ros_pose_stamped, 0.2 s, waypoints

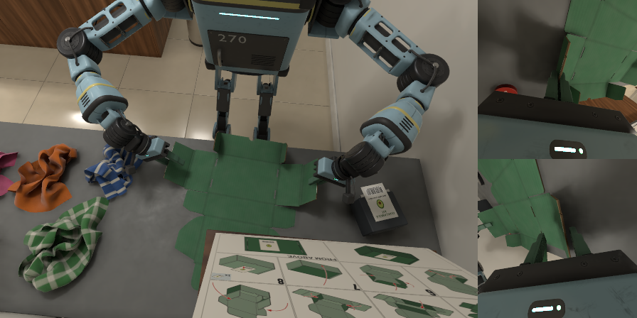R 480 -202 49, 3 66 -75, -7 -75 -66, 47. L 512 256 88, -3 -37 -93, -7 -93 37, 2. Base. Camera 858 29 896, -44 -2 -90, -10 99 3
right_pose: {position: {x: 0.4796, y: -0.2016, z: 0.0488}, orientation: {x: -0.934, y: 0.037, z: -0.004, w: 0.355}}
right_gripper: {position: 0.0470}
left_pose: {position: {x: 0.5123, y: 0.2561, z: 0.0881}, orientation: {x: 0.981, y: -0.037, z: -0.008, w: 0.188}}
left_gripper: {position: 0.0022}
base: {forward: 0.0000, left: 0.0000, turn_left: 0.000}

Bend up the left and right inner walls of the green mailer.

right_pose: {position: {x: 0.4791, y: -0.1993, z: 0.0498}, orientation: {x: -0.934, y: 0.038, z: -0.005, w: 0.355}}
right_gripper: {position: 0.0299}
left_pose: {position: {x: 0.5133, y: 0.2562, z: 0.0867}, orientation: {x: 0.981, y: -0.036, z: -0.008, w: 0.188}}
left_gripper: {position: 0.0000}
base: {forward: 0.0000, left: 0.0003, turn_left: 0.001}
